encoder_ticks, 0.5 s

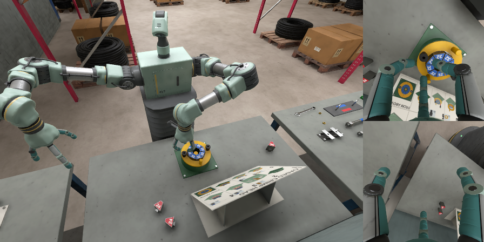R joints -14 112 21 95 -106 114 65, 385 -521 1153, 0 0 -100, 0 100 0, 142, tips 0 -82 147, 71 41 147, -71 41 147. L joints 111 9 -113 108 -97 78 -137, 414 -13 1010, 0 0 -100, -90 43 0, 42, tips 0 29 147, 25 -15 147, -25 -14 147. Torso joints 406. Base. Camera 860 -168 1702, -65 21 -73, 30 95 0
1884,3320,2289,3131,840,3347,2787,142,0,-82,147,71,41,147,-71,41,147,3313,2154,767,3272,948,2940,491,42,0,29,147,25,-15,147,-25,-14,147,406,0,0,2048

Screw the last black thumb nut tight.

1882,3321,2290,3130,841,3346,2787,142,0,-82,147,71,41,147,-71,41,147,3354,2160,791,3263,987,2976,437,41,0,29,147,25,-14,147,-25,-15,147,406,0,0,2048
